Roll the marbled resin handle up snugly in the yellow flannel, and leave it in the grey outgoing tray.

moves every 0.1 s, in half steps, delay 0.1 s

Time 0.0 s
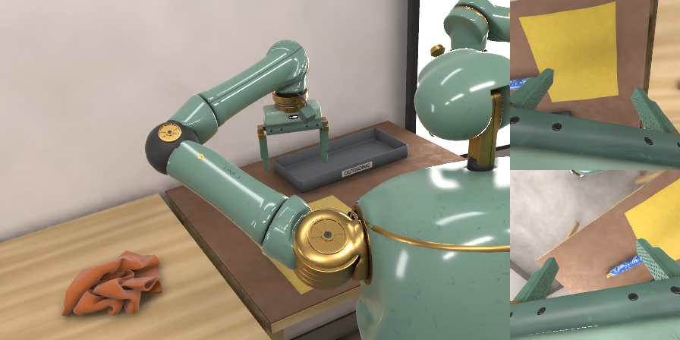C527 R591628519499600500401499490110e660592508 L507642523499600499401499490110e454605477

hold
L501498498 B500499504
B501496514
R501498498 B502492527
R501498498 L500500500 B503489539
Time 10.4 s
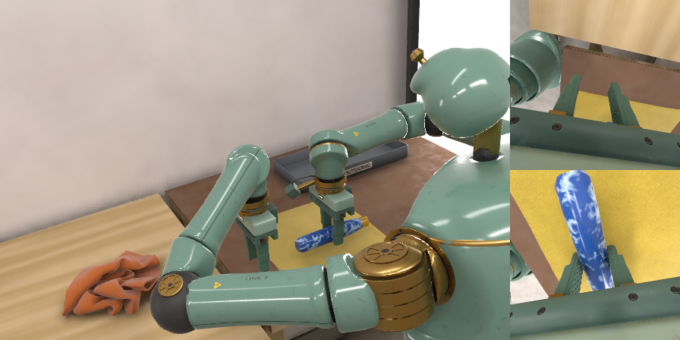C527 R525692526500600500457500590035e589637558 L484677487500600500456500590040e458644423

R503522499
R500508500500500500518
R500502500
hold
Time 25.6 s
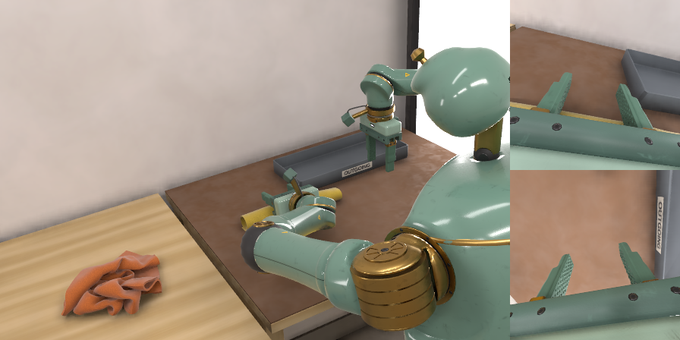C527 R562678585500600500456500590066e632625567 L495691582457521588590501544063e489655471

hold
R467502492503500499500 L496466507e495474504
R435504482506500502500 L489430509e484452502
R420504475507500504500 L475416490e464448485
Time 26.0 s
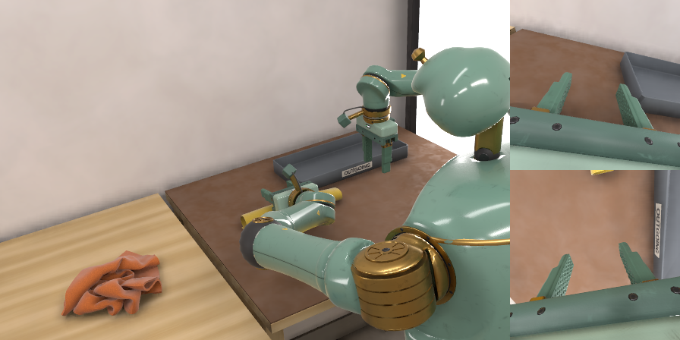C527 R558678584500600501456499590066e629625567 L494686583457521588590501543063e489653471

R422504476507500504500 L465430462e447458464
R422502476505500503500 L457452439e436470444
R422502476505500503500 L451472426e435480432
R422504476508500503500 L449484419e437486426
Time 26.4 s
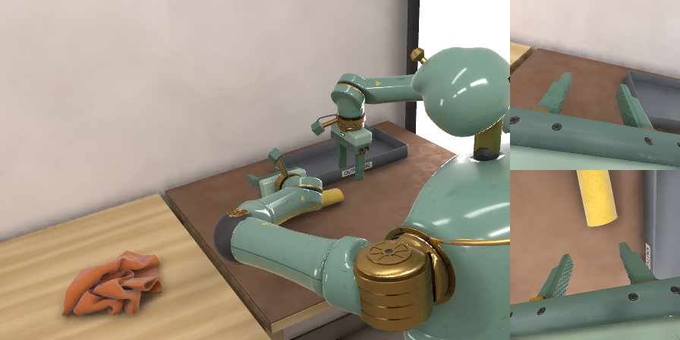C527 R541679580498600505457495590066e615626567 L486674574458521588590500543063e478644465

R422504476508500503500 L448484416e443486420
R424504477507500504500 L450486417e450486420
R424502477507500504500 L451484419
R424506477507500504500 L451486419
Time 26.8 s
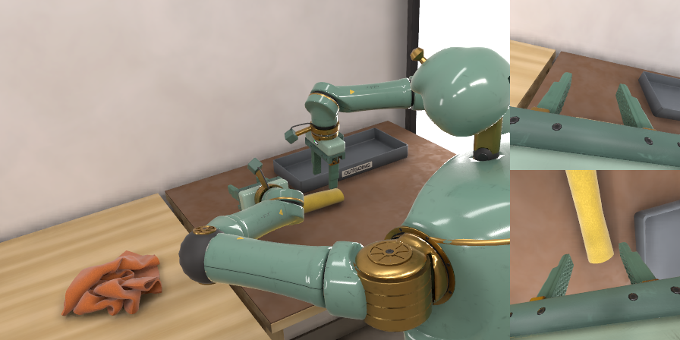C527 R524680575496599510457489590066e599626563 L475671556457521588590500543063e466641448

R424504477507500504500 L449486419
R424504477507500504500 L447486418
R427502479507498504500 L454486422
R454502486 L470490451
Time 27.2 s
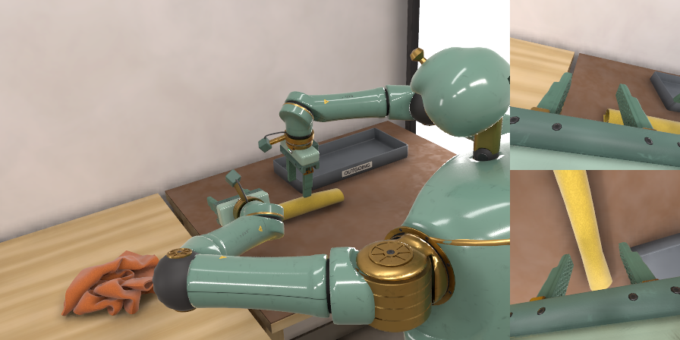C527 R507681571494599514457485589066e584627555 L464668539457521588590500544063e459638429

R485500494 L489496480
hold
hold
R506526492502504501500e507524507
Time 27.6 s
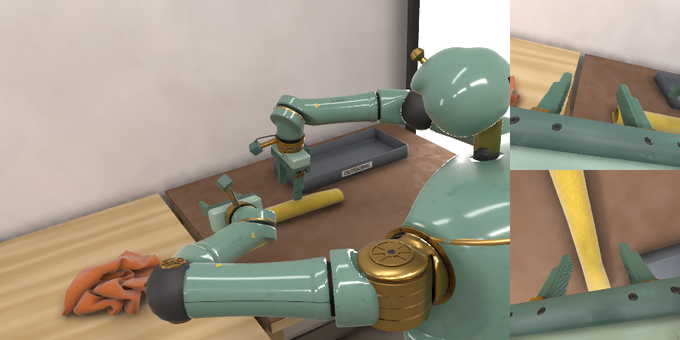C527 R503682570493599515457483589066e579628551 L462667535457521588590500543063e457637422

R511552488502506501500
R512556493500504500500 L502500501
R504540501
R499532502
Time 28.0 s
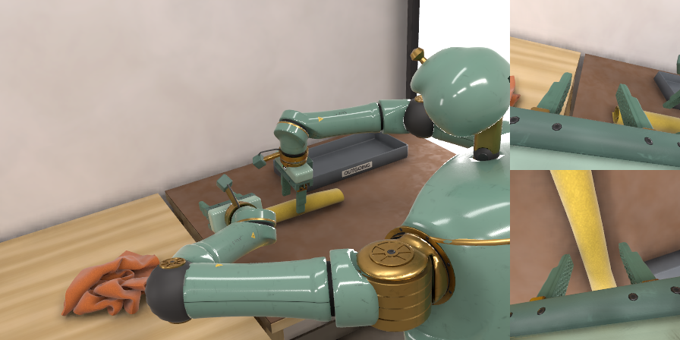C527 R505691568493599516459483590066e580633553 L462667535457521588590500543063e457637422

R498528503
R499522502
R500510500
hold
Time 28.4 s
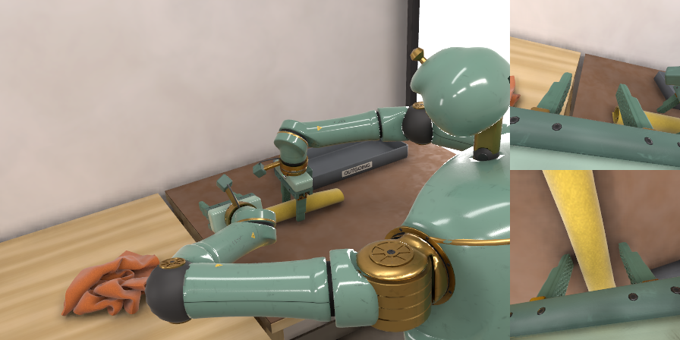C527 R504697569493599516459483590066e579637552 L461667535457521588590500544063e457637422

hold
R502498501500500500460
R502498501500500500460
R501498498500500500460
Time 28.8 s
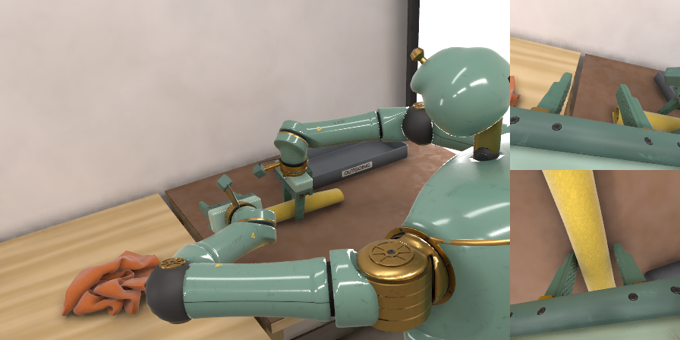C527 R504697569493599516459483590039e579637552 L461667535457521588590500543063e457637422

R501498498500500500490
R500498500500500500490
R500498500500500500490
R501498498
hold
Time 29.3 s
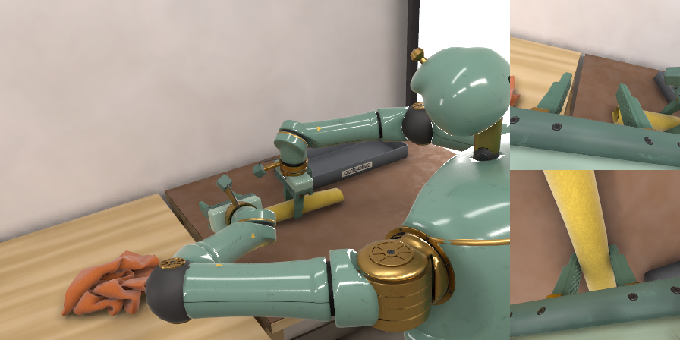C527 R504697569493599516459483590039e579637552 L461667535457521588590500543063e457637422

hold
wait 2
R501468498
R500438500
R500422500
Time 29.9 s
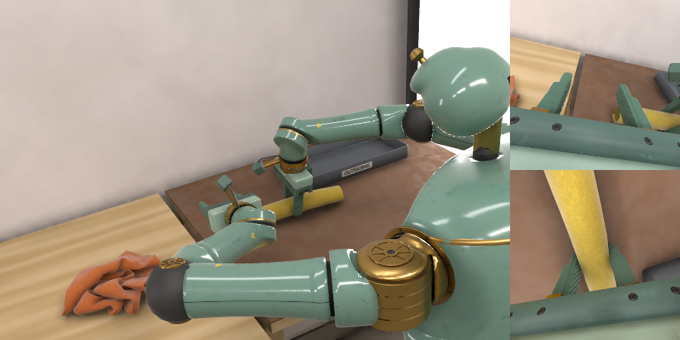C527 R504692569493599515459483590039e579636552 L461667535457521588590500543063e457637422

R501422498
R501422498
R500428500
R500454500
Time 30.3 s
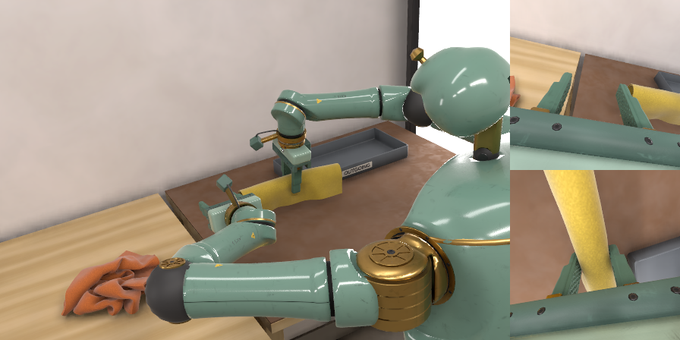C527 R504675569493599515459483590038e579624551 L461667535457521588590500544063e457637422

hold
R502498501
hold
hold
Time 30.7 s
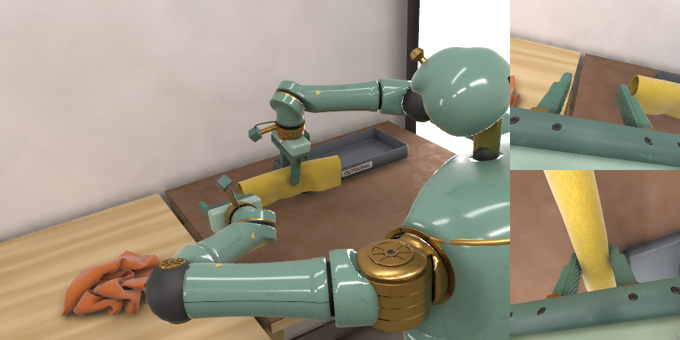C527 R504673569493599515459483590039e579623551 L461667535457521588590500544063e457637422

hold
B500500501
B500500503
B500500505
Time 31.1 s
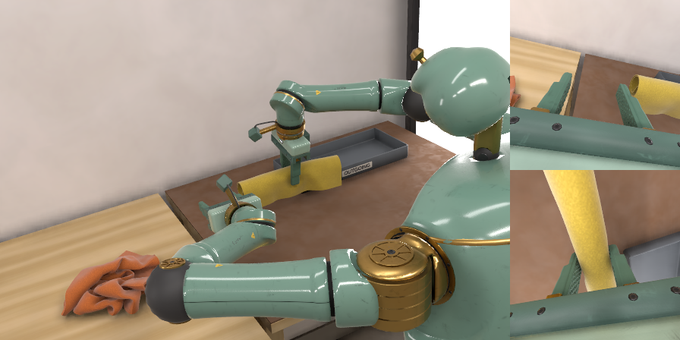C527 R504673569493599515459483590038e579623551 L461667535457521588590500544063e457637422

B500500507
B500500509
B500500511
B500500513
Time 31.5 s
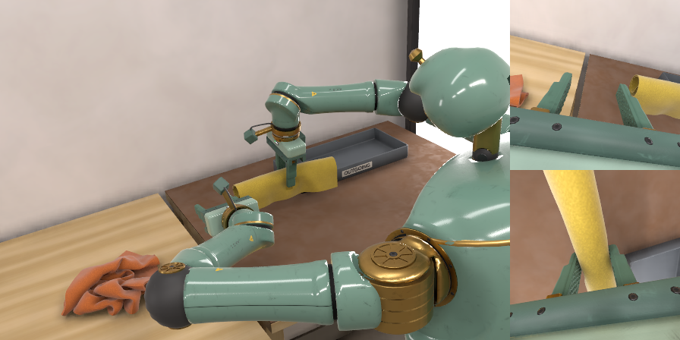C527 R501673567493599515457483589038e577623551 L459667532455521587589500546063e457637419

B500500514
B500500515
B500500517
B500500518
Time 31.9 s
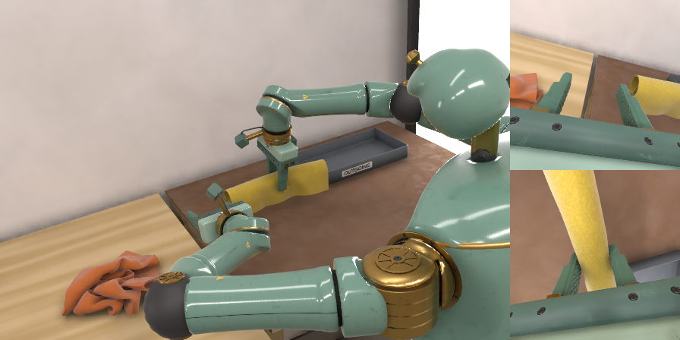C527 R495673563492599515453483587039e572623550 L455667526452521585587500550063e458637413

B500500517
B500500516
B500500516
B500500516
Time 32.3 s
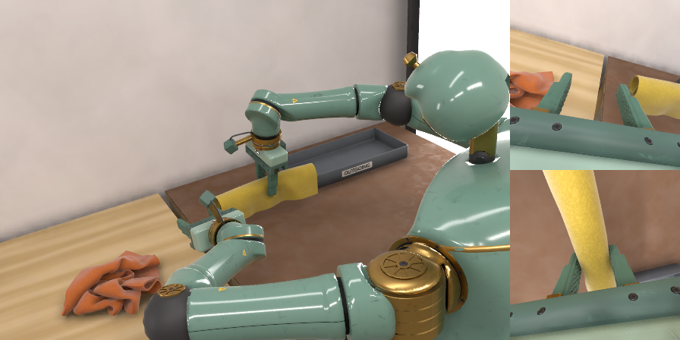C527 R488673557491599515449483584039e566623548 L450667519447521582584500554063e459637406

B500500514
B500500512
B500500510
B500500508
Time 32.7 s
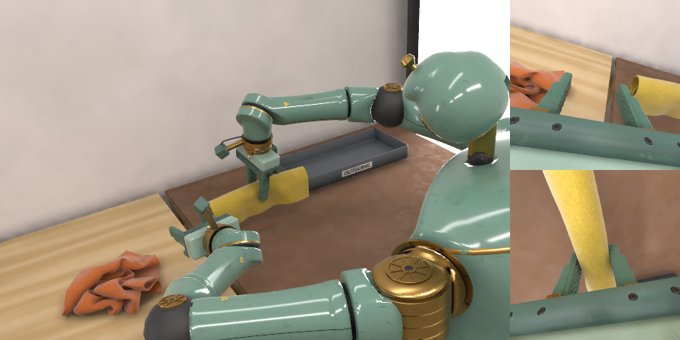C527 R483673552491599514445483582039e560623547 L446667512444521580582500557063e461637400

B500500506
hold
hold
B500500502
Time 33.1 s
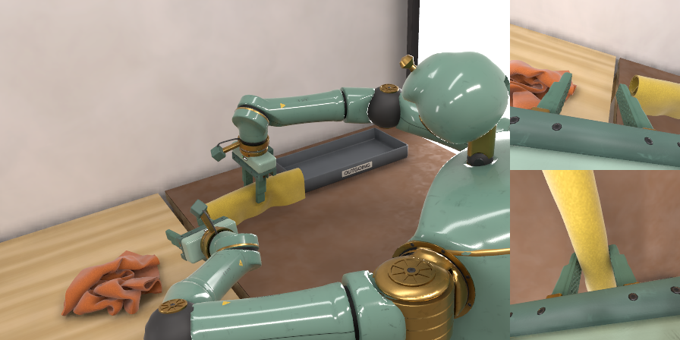C527 R482673551491599514444483581039e559623546 L446667511443521579581500558063e461637398

B500500505
B500500507
B500500509
B500500512
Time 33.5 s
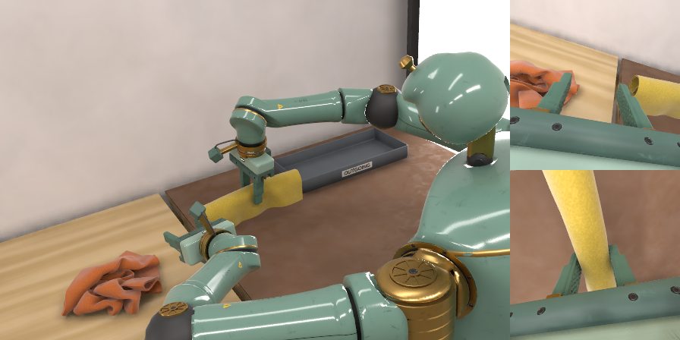C527 R480673549490599514443483580039e557623546 L444667508441521578580500560063e462637396

B500500514
B500500515
B500500516
B500500517
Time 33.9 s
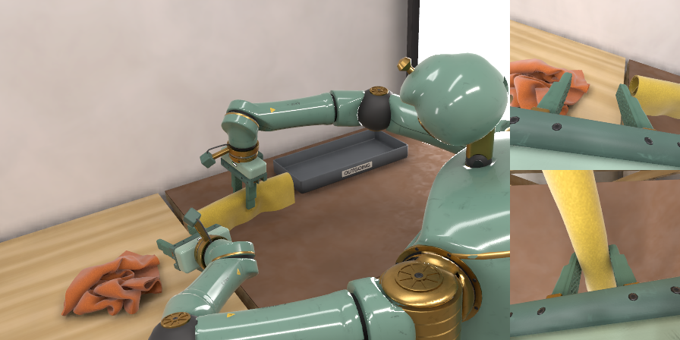C527 R474673544490599513439483578039e552623544 L441667501438521576577500563063e463637390

B500500517
B500500517
B500500516
B500500516
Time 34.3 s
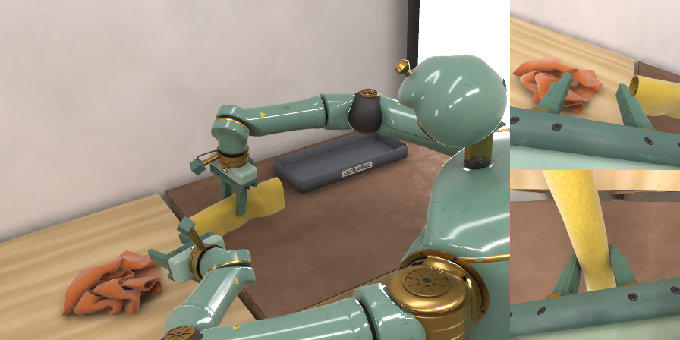C527 R469673537489599513435483575038e546623541 L438667493434521572574500567063e466637383

B500500515
B500500513
B500500511
B500500509
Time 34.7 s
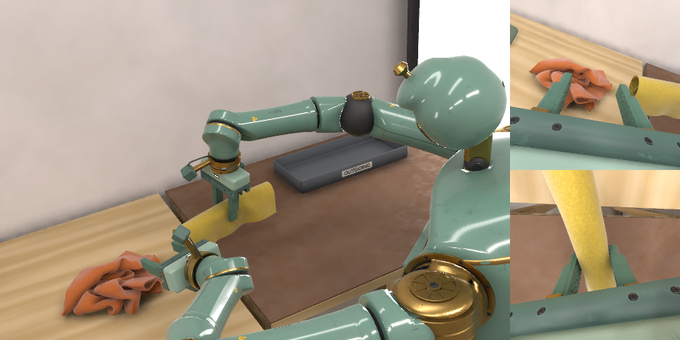C527 R465673533489599513433483572038e543623540 L436667487432521570572500570063e467637379

B500500507
B500500505
hold
B500500503
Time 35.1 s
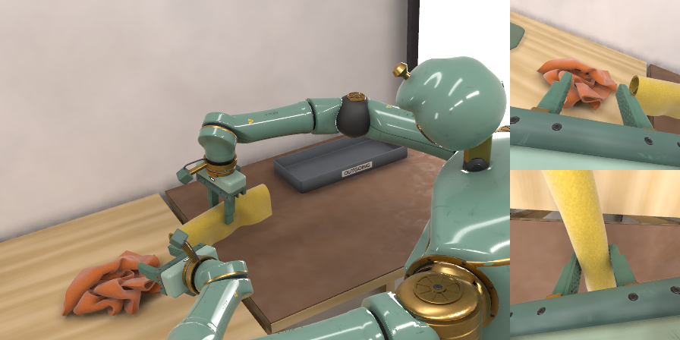C527 R463673530488599512431483571038e540623539 L435667484430521569570500571063e468637376

B500500507
B500500511
B500500512
B500500509
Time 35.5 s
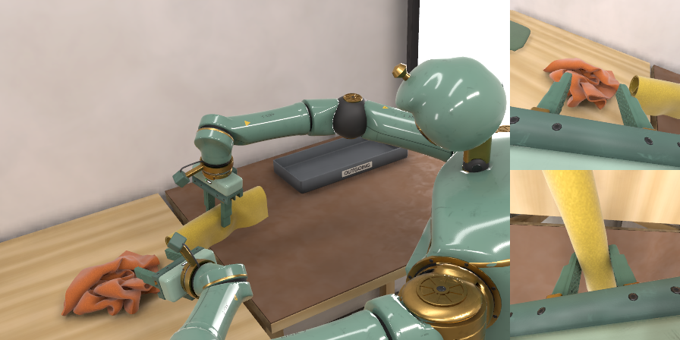C527 R461673526488599512429483569038e537623537 L433667480428521567568500573063e470637372

B500500505
hold
hold
hold
R527498535500504500500
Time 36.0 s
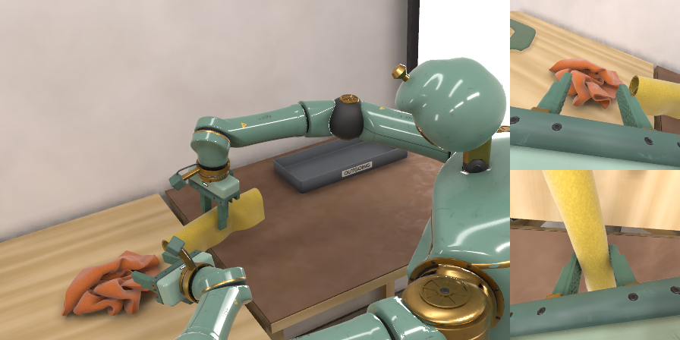C527 R460673525488599512429483568038e536623536 L433667478428521566568500574063e471637371

R552498569500506500500
R566498588500508500500
R564498587500508500500
R562498583498506499500
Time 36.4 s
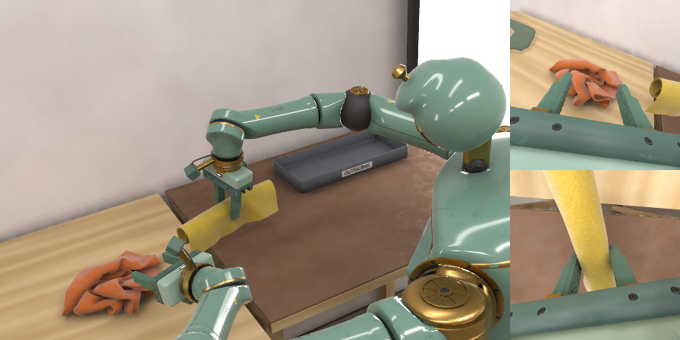C527 R469673537488598512432483571038e545623548 L433667478428521566568500574063e471637371

R564498584499508497500
R565498585501508498500
R564498584500508500500
R562498583500508500500
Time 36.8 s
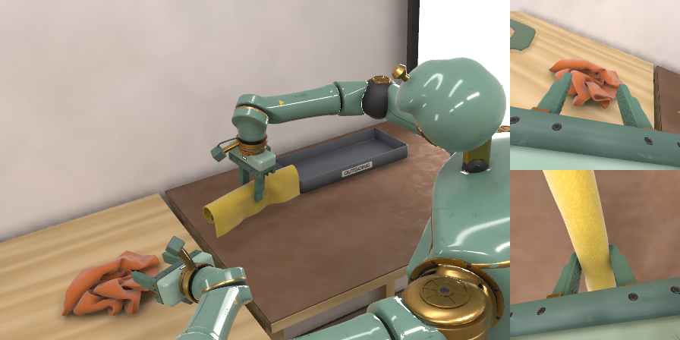C527 R484673558489599513436483575038e563623563 L433667478428521566568500574063e471637371

R564498584501508498500
R562498583501508498500
R562498583500508500500
R562498583500508500500
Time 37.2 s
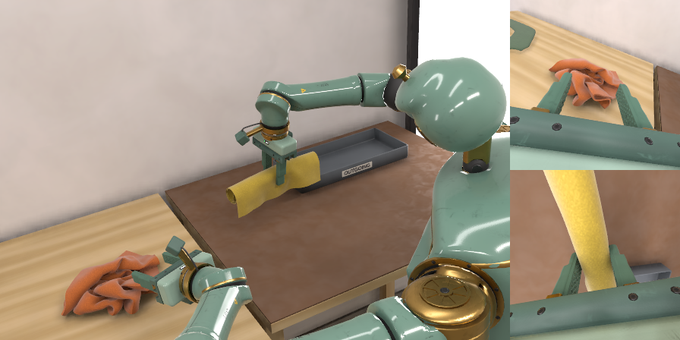C527 R495674573490599514440483578038e573623568 L433667478428521566568500574063e471637371

R562498586500508500500
R562498586500508500500
R562498583500508500500
R560498582501508498500
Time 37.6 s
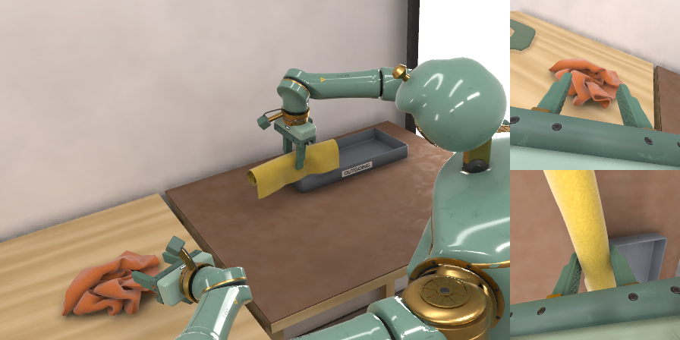C527 R510674594490599513445483582038e587624573 L433667478428521566568500574063e471637371

R562498583501508498500
R562498583500506500500
R562498583502506501500
R562498583503508499500
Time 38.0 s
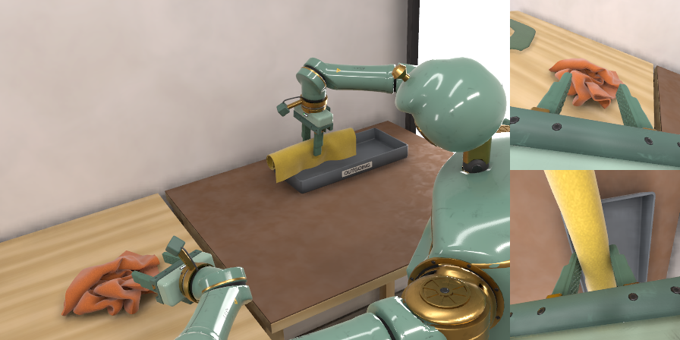C527 R522674610491599514449484584038e593625574 L433667478428521566568500574063e471637371

R564498584501508498500
R560498582500508500500
R556498577502508501500
R537498549
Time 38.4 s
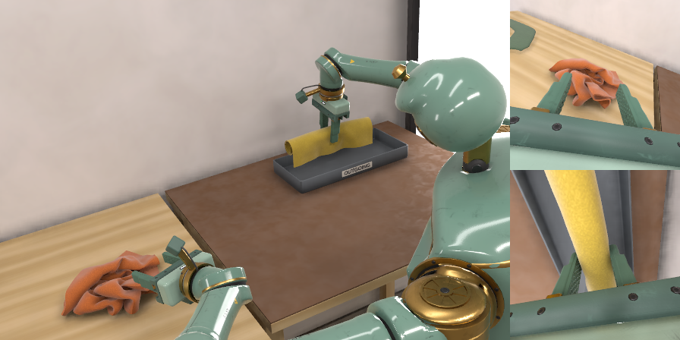C527 R535674627492599514454484587038e595625574 L433667478428521566568500574063e471637371

R513496516
hold
hold
hold
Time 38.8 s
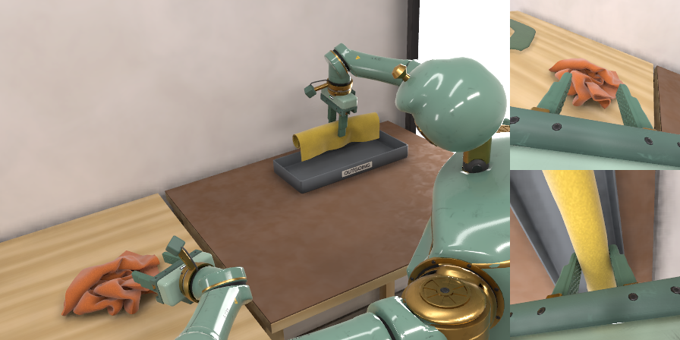C527 R540674634492599515456483588038e595625574 L433667478428521566568500574063e471637371

hold
hold
hold
hold
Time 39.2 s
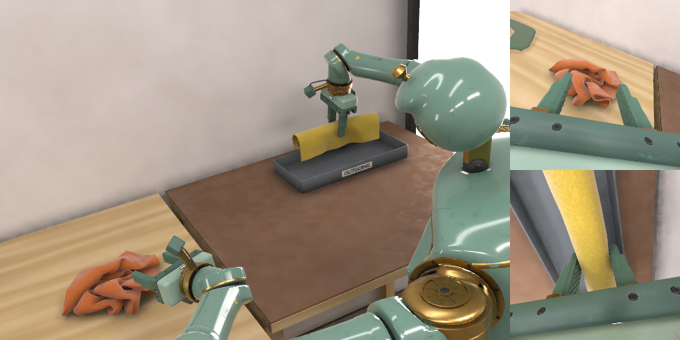C527 R540674634492599515456483588038e595625574 L433667478428521566568500574063e471637371

hold
hold
hold
hold
